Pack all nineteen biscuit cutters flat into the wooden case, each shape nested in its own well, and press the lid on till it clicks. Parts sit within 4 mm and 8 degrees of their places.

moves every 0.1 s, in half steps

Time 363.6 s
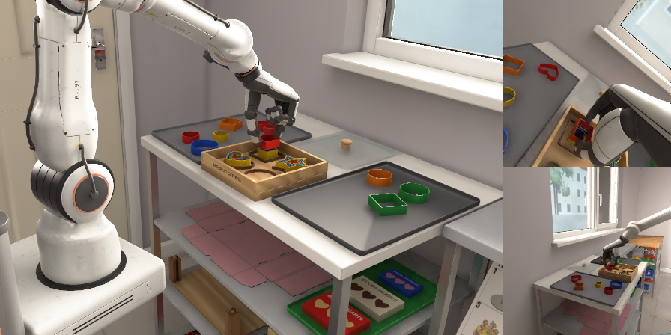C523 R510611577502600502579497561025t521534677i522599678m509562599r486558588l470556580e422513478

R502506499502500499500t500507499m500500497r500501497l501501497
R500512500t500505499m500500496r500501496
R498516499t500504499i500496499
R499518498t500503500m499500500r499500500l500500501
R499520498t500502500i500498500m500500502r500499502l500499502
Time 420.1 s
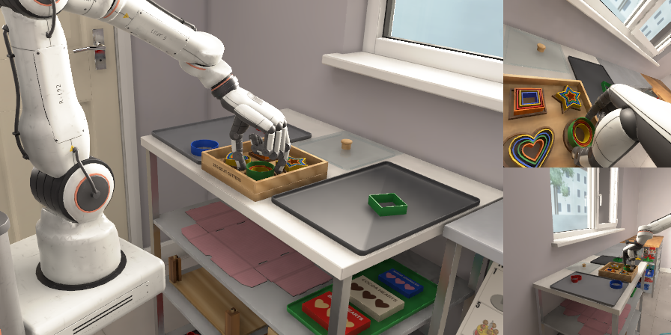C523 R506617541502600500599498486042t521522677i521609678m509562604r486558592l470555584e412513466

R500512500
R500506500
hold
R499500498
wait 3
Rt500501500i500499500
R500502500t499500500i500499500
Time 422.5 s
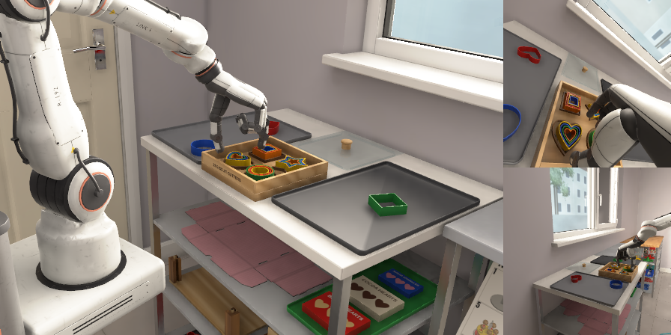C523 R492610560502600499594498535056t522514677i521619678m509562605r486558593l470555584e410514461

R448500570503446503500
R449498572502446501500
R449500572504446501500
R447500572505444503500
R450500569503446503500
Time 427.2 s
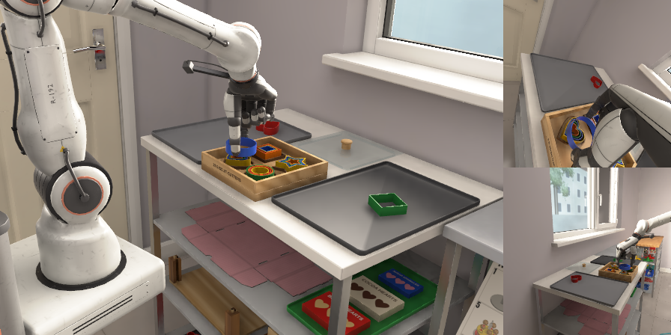C523 R493608559500600504520496598047t521519677i521614678m509562602r486558591l470555582e410513468

R559504418496492501500m500500499
R555506425496492501500
R541512446496494501500
R527520462496496501500m500500501
R513514480t500501500
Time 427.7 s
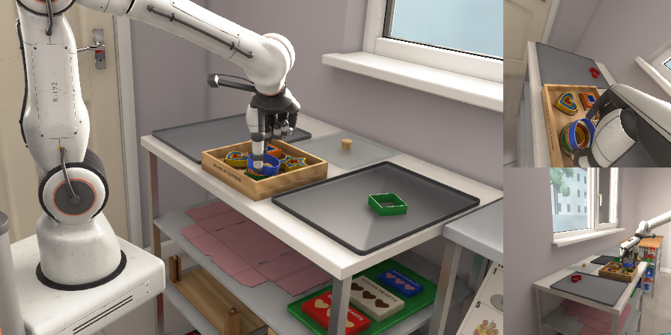C523 R506611541500600503514497599046t521520677i521613678m509562602r486558591l470555582e416513473

Ri500499500r500500501
R500500500m500500501l500500501
R500500500498500499500
Rm500500501
hold
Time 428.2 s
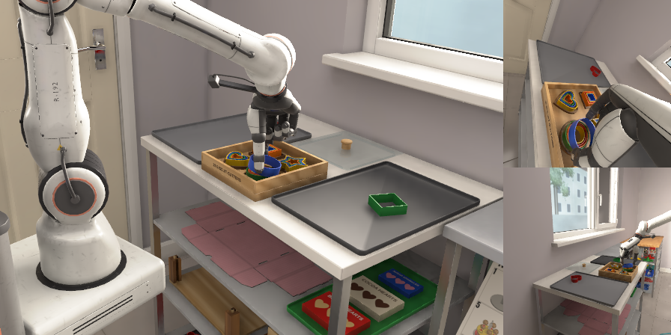C523 R506611541500600501514499599046t521520677i521613678m509562603r486558592l470555583e416513473

R496496499500496494500
R492494500499490490500
R487494499500486484500
R487498499499482482500
R485500500499482482500
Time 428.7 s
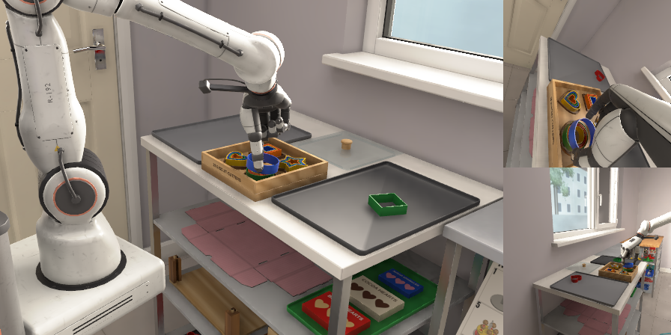C523 R504610541513599502501498600046t521520677i521613678m509562603r486558592l470555583e411513471

R487502499499482482500
R489504499500486485500
R493504498499490490500
R496504499499494496500
hold
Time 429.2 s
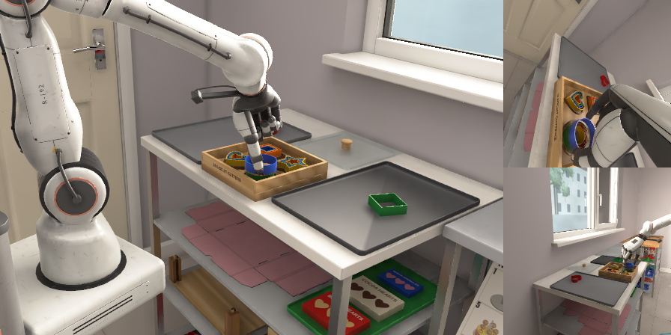C523 R503611541523597503491499600046t521520677i521613678m509562603r486558592l470555583e407513469

hold
hold
R500500500502500499500
R500504500504500499500
R500510500
R499514498
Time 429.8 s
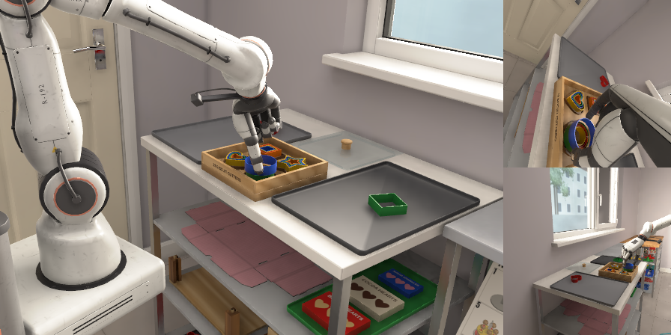C523 R503612541523597505491498600046t521520677i521613678m509562603r486558592l470555583e407513469

R499514498
R499512498
R500508500r500500501
R500504500
hold
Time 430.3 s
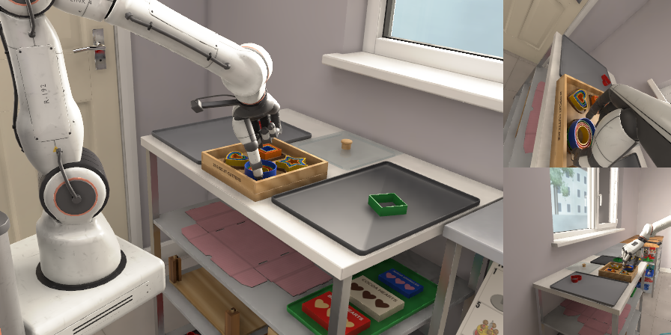C523 R503615541523597505491498600046t521520677i521613678m509562603r486558592l470555583e408513469

hold
hold
R499500498499500498500
R499502498
R499506498
R500508500
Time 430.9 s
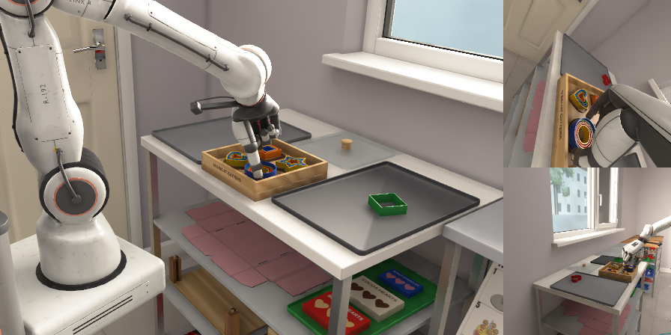C523 R503616541524597504491498600046t521520677i521613678m509562603r486558593l470555583e408513469

R500508500
R500508500
hold
hold
hold
R499500498
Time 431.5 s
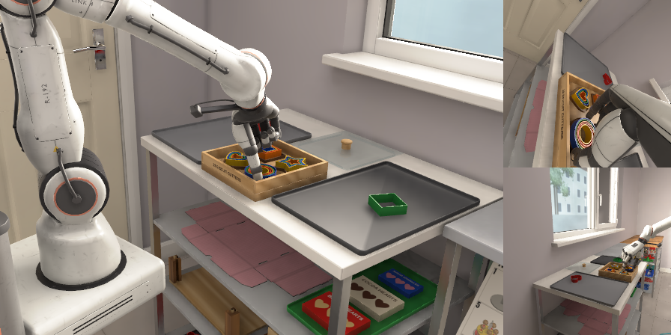C523 R503618541524597504491498600046t521520677i521613678m509562603r486558593l470555583e409513470

R499502498t500501500i500499500
R500502500t500499500i500501500
Rt500498500i500502500
Rt500497500i500503500
R500498500t500496500i500504500
R500488500i500504500m500500501l500500501
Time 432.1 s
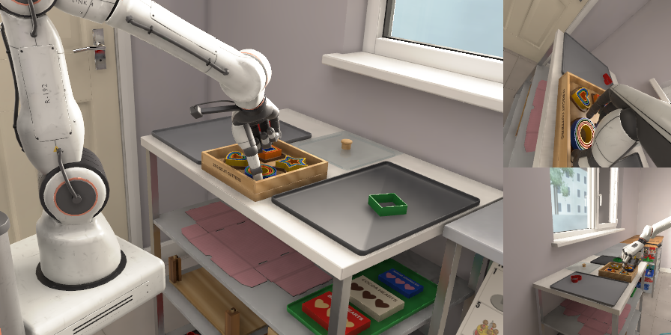C523 R503618541524597504491498600052t521516677i521617678m509562603r486558593l470555583e409513470

R499478498r500500501
R499468498i500501500m500500502
R504464499500502500500
R517472493501506502500
R538484486501510504500
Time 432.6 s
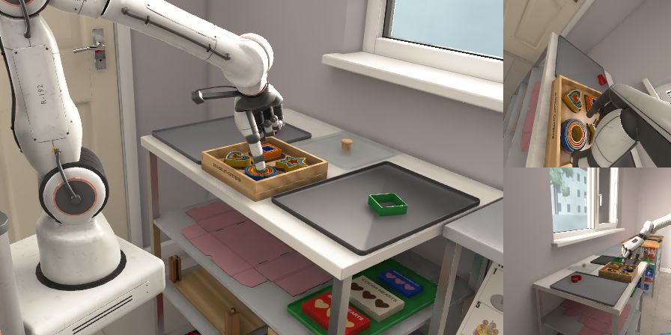C523 R505610540524597504494497600054t521515677i521618678m509562605r486558593l469555584e406513469

R564496477503516505500
R585500471504520507500
R597500466502522508500
R602500463502526508500
R602500463502526508500
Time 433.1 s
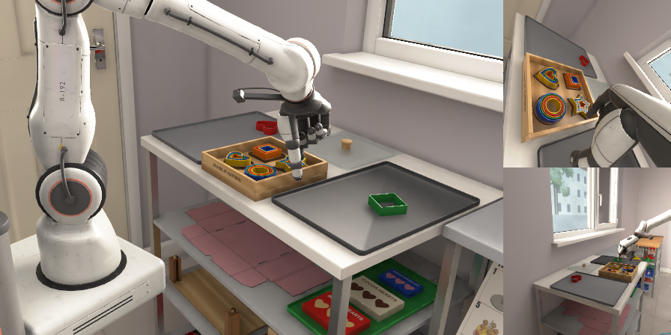C523 R530610531516599503515495599054t521515677i521618678m509562605r486558593l469555584e423513474

R602498464502526508500
R602498464502526508500
R604498462502526508500
R602500463502524506500
R602502463500524506500
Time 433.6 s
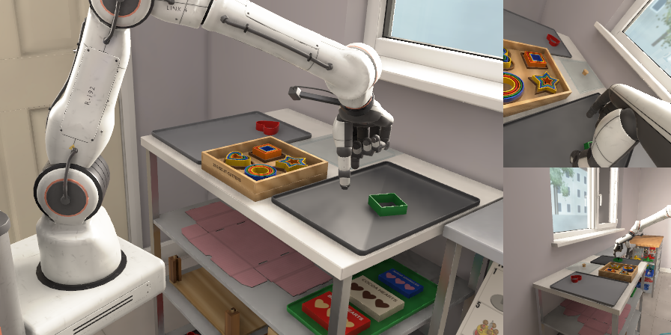C523 R555610522507600503536495593054t521515677i521618678m509562606r486558593l469555584e446517476

R598510466500524506500
R589520470500522506500
R563524479499516502500
R541522485498512501500
R519512493
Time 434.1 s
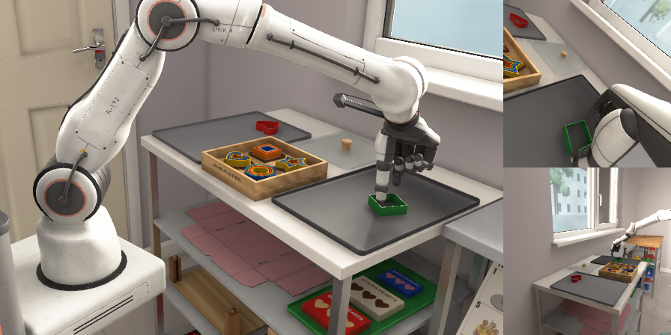C523 R576616514499600501553499585054t521515677i521618678m509562606r486558593l469555584e464525476

hold
R496496501
hold
hold
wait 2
R496496501
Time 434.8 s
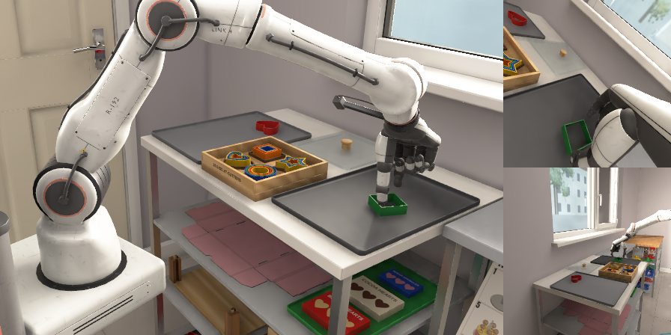C523 R576616514500600501553499585054t521515677i521618678m509562606r486558593l469555584e464525476

hold
hold
hold
R498504499t500494500i501506500
R498508499t500492500i501508500
R496510499
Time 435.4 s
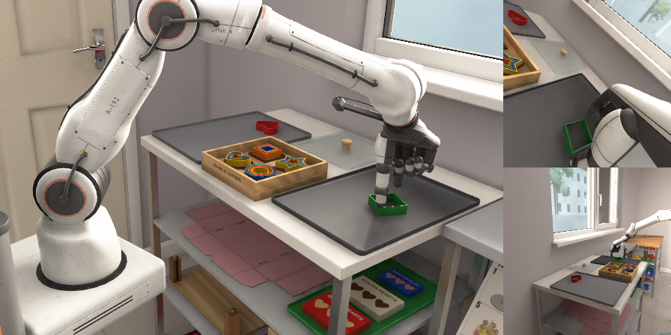C523 R576617514500600501553499585063t521509677i522625678m509562606r486558593l469555584e464525476

R496510501501498498500
R496516501
R498520501
R498516501
R498510501
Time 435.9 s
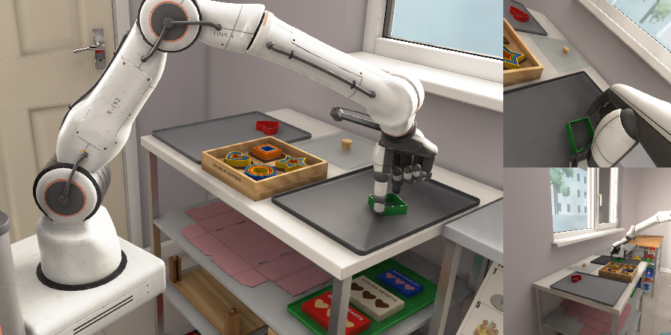C523 R576622514501600502552498585065t521508677i522626678m509562606r486558593l469555584e465526476

R498504499
hold
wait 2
R498500501t500506500i499496500
hold
R498500501
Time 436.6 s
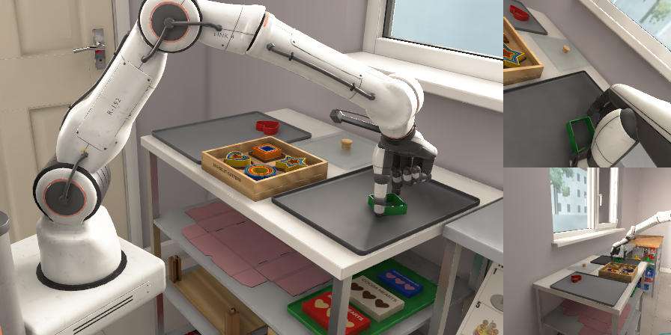C523 R576623514501600502552498585060t521512677i521623678m509562606r486558593l469555584e465526476

Ri500497500
Ri501500500
R498498499t500504500i501496500m500500498r500500499l501500499
Rt500501500i500498500m499500500r500499500l501500501
R498496499t500503500i500497500m500500499l501500500
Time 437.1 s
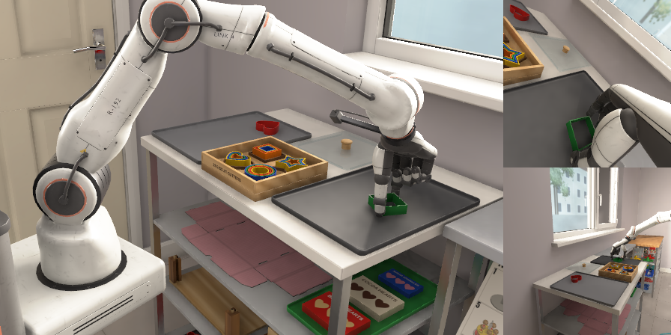C523 R576623514501600502552498585056t521514677i521621678m508562605r486557593l470555584e465526476

R498488501t500506500i500494500m500500497r500500497l500501497
R498478501t500509500i500492500m501500495r500500496l501500496
R498466501r500500496l501501496
R498456501t501509500i501491500m500500495r500500496l501501496
R498456499t501507500i501493500m500500496r500500496
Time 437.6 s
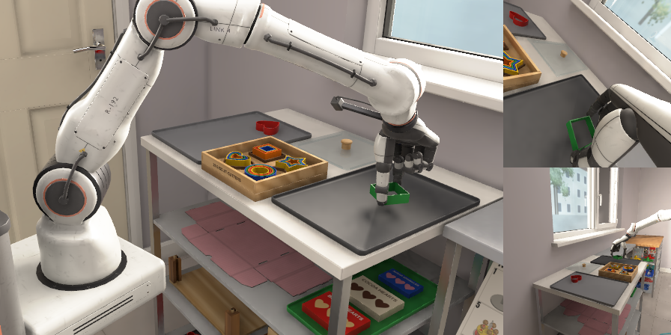C523 R576615514502600502552498585054t521515677i521620678m509562598r486557588l470557579e463525476

R498462499t501506500i501494500m500500496r499501496l500501497
R500478500t500505500i500495500m500500496r499501496l500501497
Rm500501496
Rt500504500m500501498r500502498
hold
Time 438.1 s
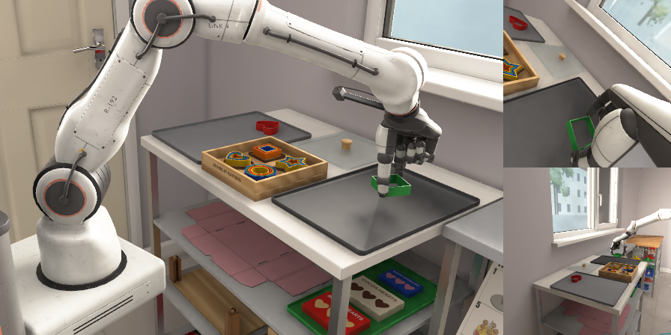C523 R576611514501600502552498585055t521515677i521620678m509563593r486558583l470558575e462524476

R494496502m500500501
R483488513500498500500t500506500
R470478527500496500500t500507500i501493500m500500499r499501499
R450482546500492500500t500508499m500501497r499501498l500501498
R432492562500488500500r499501497
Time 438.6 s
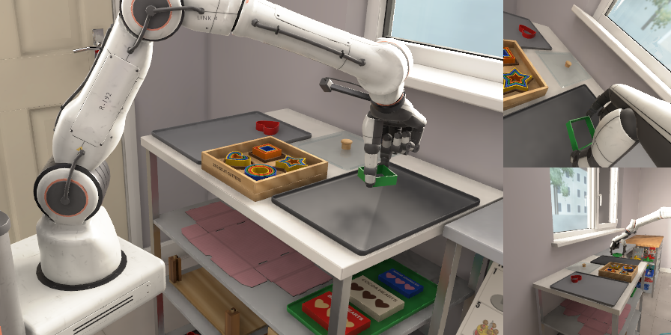C523 R568608522501600502548498588055t521515677i522620678m509563592r486560582l469559574e457522477

R425498570498486501500t500506500m500501498r500501498
R421498575498486501500t500505500i500495500
R421498575501486502500t500503500i500496500m500499502r500500502l501499501
R419498575502486501500t500503500i500497500m500499504r500499503l501499503
R419498575501486502500m500499505r500499504l501498504
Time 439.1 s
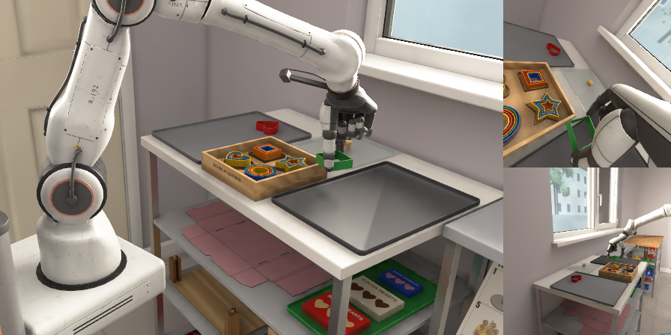C523 R549608540502600501537498593056t521515677i522620678m509563593r486560582l469558575e445517481

R419498575501486502500m500499504r500499503
R419498577501486502500t500505500
R421498575501486502500i500496500
R421498575502486501500t501506500i500495500m500500499r500501499l500501499
R422498573502486501500m500501498
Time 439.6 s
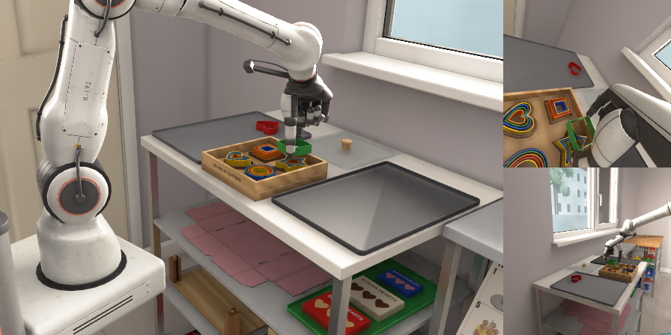C523 R525608564501600501523499597055t521515677i521620678m509562596r486559585l469557577e436515482

R427498569502486501500
R434500563501488502500t500505500
R448508547502492501500t500504500i500496500
R465514532502494501500l501500500
R483512515
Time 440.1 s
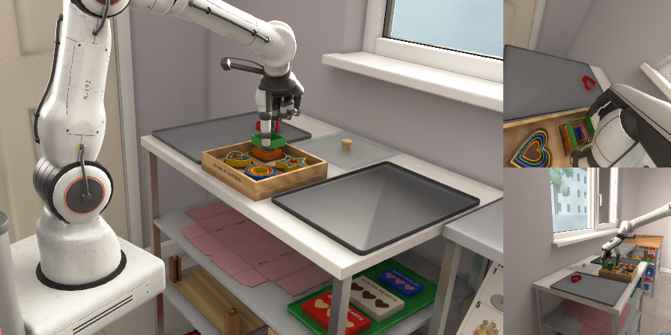C523 R511610577501600500515500599055t521515677i521620678m509563595r486560584l469558576e432514484

hold
hold
hold
hold
hold
R501500496
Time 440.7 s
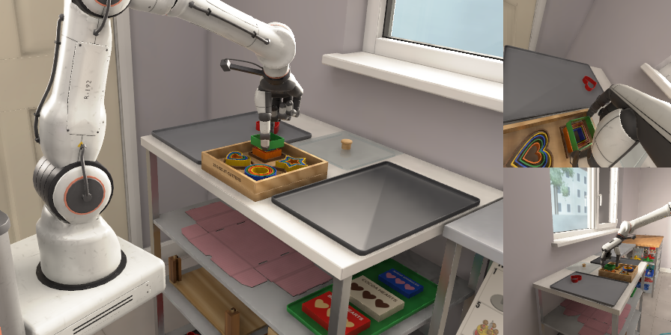C523 R511611577500600501515499599055t521515677i521620678m509563595r486560584l470558576e433514484

hold
hold
hold
R499502498502498499500
R499506498
R498510499502498499500
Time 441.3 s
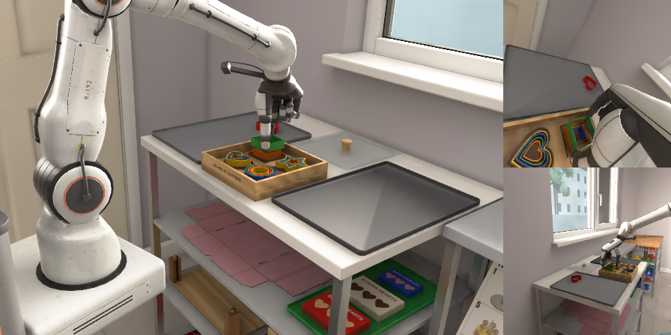C523 R511612577500600502514498599055t521515677i521620678m509563595r486560584l470558576e433515484

R499514498
R499514498
R499512498
R499508498
R499504498
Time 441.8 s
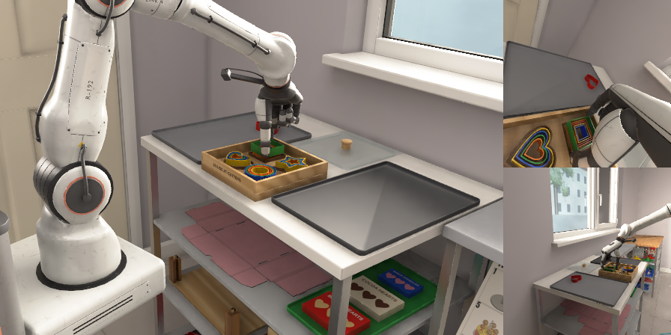C523 R511616577500600502513498599055t521515677i521620678m509563595r486560584l470558576e434515485

hold
hold
R498500499499502498500
R498502499
R498504501
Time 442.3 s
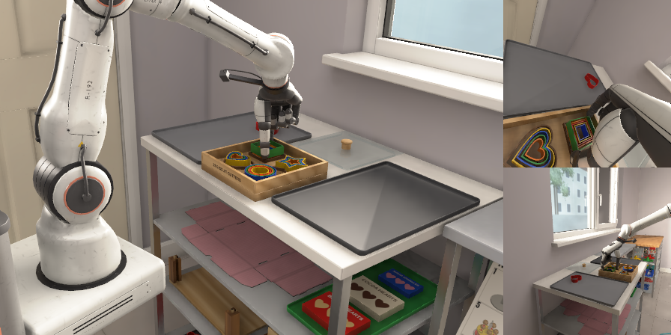C523 R511616577501600502514498599055t521515677i521620678m509563595r486560584l470558576e434515485

R500506500
R499508498
R499508498
hold
hold
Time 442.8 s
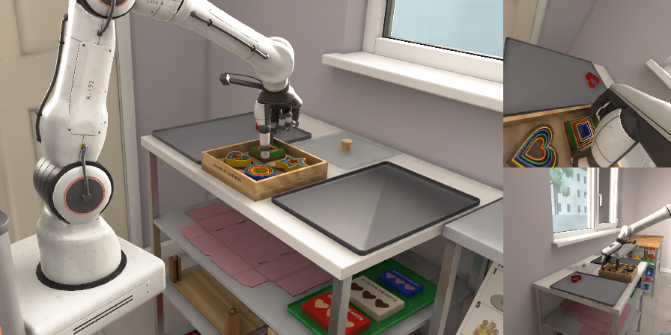C523 R511618577501600502514498599055t521515677i521620678m509563595r486560584l470558576e434515485

hold
R499500498t499502500i500498500
Rt500501500i500499500
Rt500499500i500501500
R498500499t500498500i500502500
Rt500497500i500503500
R499496498
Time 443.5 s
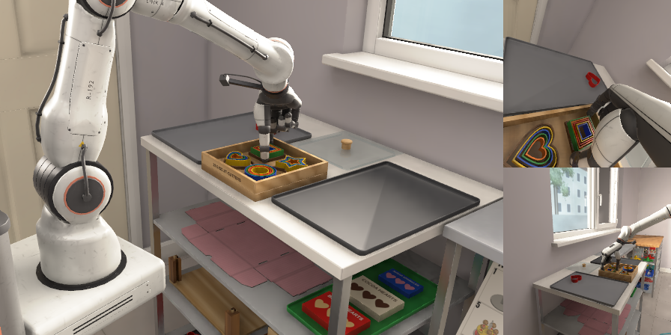C523 R511619577501600502514498599059t521513677i521622678m509563595r486560584l470558576e434515485

R499488498t500497500i500501500m500499503r500499502l500499502
R499478498m500499506r500499503
R500466500m500499508l500500504
R501460502m500500507r500500503l500500504
R500468516r500500503l500500502
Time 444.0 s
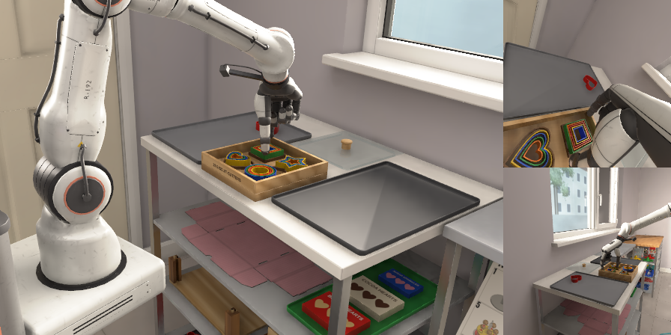C523 R511612577501600502514498599061t521510677i521623678m509562603r486559588l469557580e433514484

R501484535500502500500m500500503r500500503l500500502
R504494561498506501500r500500503l501500502
R505498581501506502500r500500503
R507498595502506499500r500499502l501499501
R508498599502508499500r500499502l500499501
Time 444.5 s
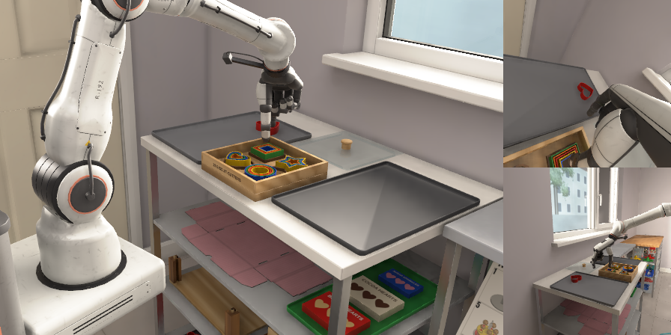C523 R512610595500600501519499598061t521510677i521623678m509562605r486558592l470557583e439517493

R504498602502508499500
R506500600503508497500l501499501
R506498602503508497500
R506498600504508499500
R505508596504506499500
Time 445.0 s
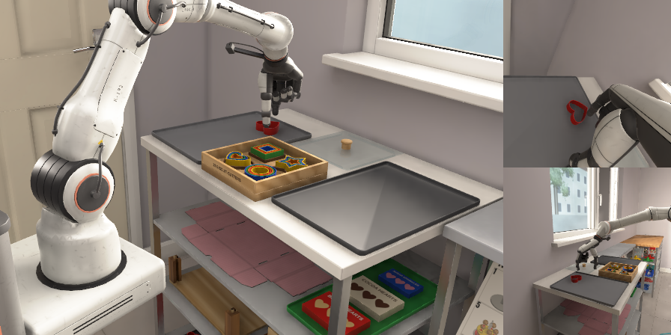C523 R514610623499600500526500597061t521510677i521623678m509562606r486557594l470555585e448526510

R506518585503506497500
R504522563503506497500
R503520541
R501512520
hold
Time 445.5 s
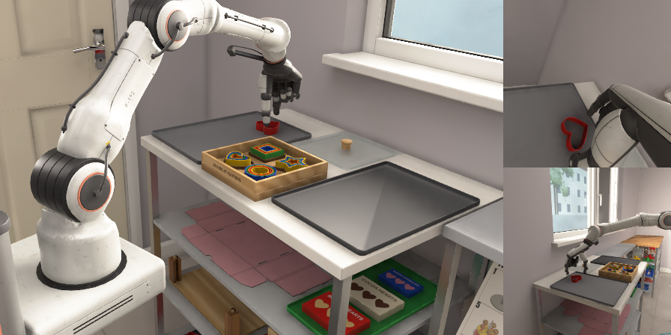C523 R515616639500600500529500596061t521510677i521623678m509562606r486557594l470555585e452535522

hold
hold
R501510496502500499500t500501500i500498500
R500520494504500499500i500499500
R499524496t501505500i501495500m500500497r500500498l500501498
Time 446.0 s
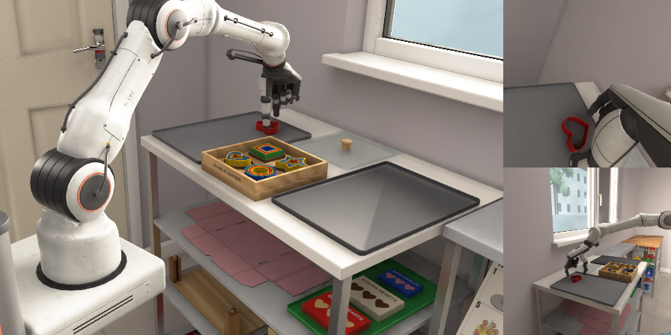C523 R515618639501600502529497596060t521510677i521622678m509562606r486557594l470555585e452534521

R499520498t500503500i500498500m499500500r499500500l500501500
R499516498i500497500m499500500
R499510498i499500500m500500502r500500501l500499501
R499504496
Ri500501500
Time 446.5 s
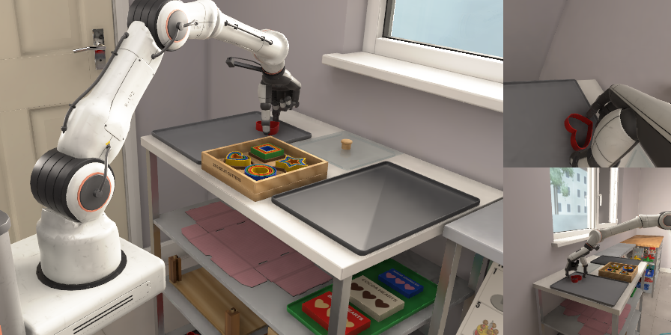C523 R515622639501600503529497596056t521513677i521619678m509562606r486557594l470555584e452535521

R499498498
hold
Rt500502500i500498500
R499500498t500504500i500496500
Ri500496500
Rt500504500i500495500
Rt500504500i500495500
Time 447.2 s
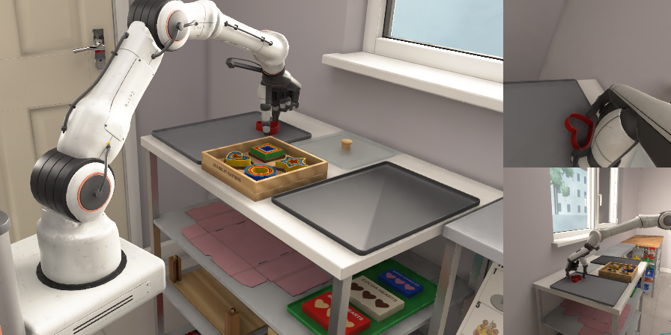C523 R515622639501600503529497596050t521517677i521616678m509562606r486557594l470555584e452535521

Rt500504500
Rt500499500i500499500
Rt500504499i500495499m500500498r500500499l501501499
Rt501508499i501491499m500499495r500500496l501501496
Rt500510499i501490499
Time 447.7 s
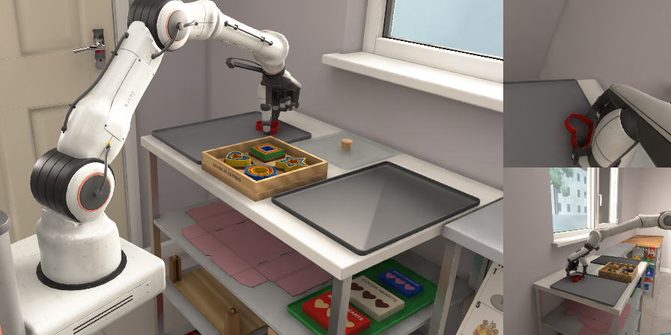C523 R515622639501600503529497596043t522521676i521610678m509561602r486557591l470556582e452535521

R499496498m500500495r500500496l501501496
R499482498t500507500i501493500m500500495r500500496l501501496
R499466498t500505500i500495500r500500496
R499450498t501504500i500497500m500500496r500501496l500500497
R501444496t500503500m500501498r499502498l500500499
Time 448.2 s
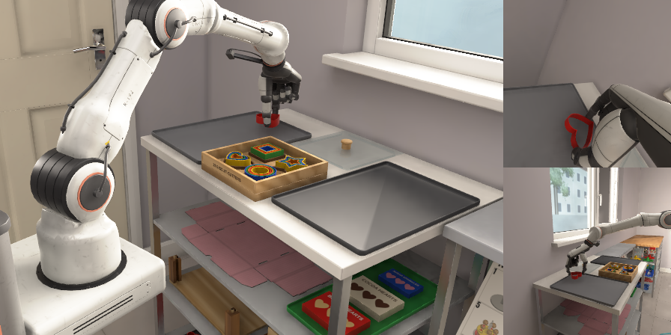C523 R515615639501600503529497596044t521521677i521610678m509561596r486558585l470557577e451534520

R497452490500508500500t500502500i500498500m500501501r499501500l500500501
R495468481500520500500m500501503r499500503l500500503
R488486472500532500500m500500504r500499504l500499503
R486494462500542500500t500502500i500499500m500500504l501499503
R485498459500546500500m500500504r500500503l501499502
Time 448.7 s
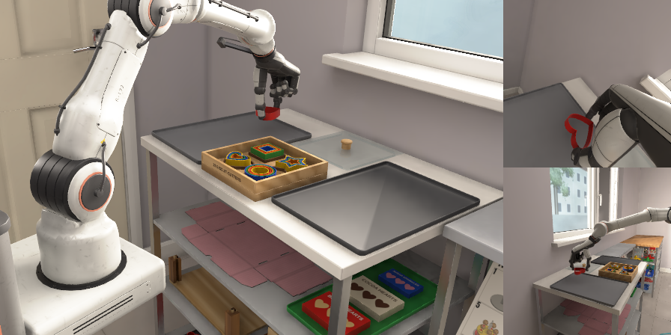C523 R512609632501600504554496584045t521520677i521611678m509562600r486558589l470556580e445527514

R485498459498548499500l501500502
R484498457498550499500t501501500m500500502r500500502
R484498457498552499500l500500501
R486498454498554499500m500500501r500499501l500500501
R484498455498554499500m500500501
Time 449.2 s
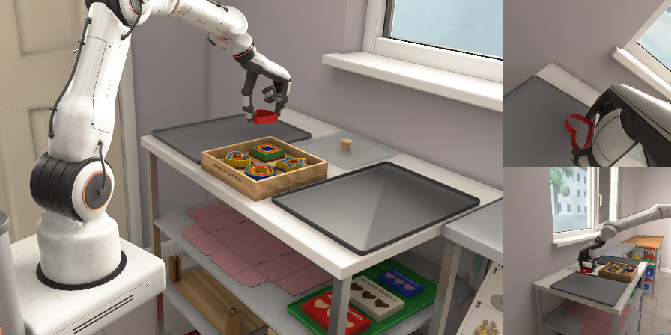C523 R508609620502600504588497548045t522520677i521611678m509562603r486557591l469556583e436522508

R483498453496554499500r500500501
R485498450496556499500
R485500450496556499500
R483500453496554499500t499501500
R483500453496556501500l501500501
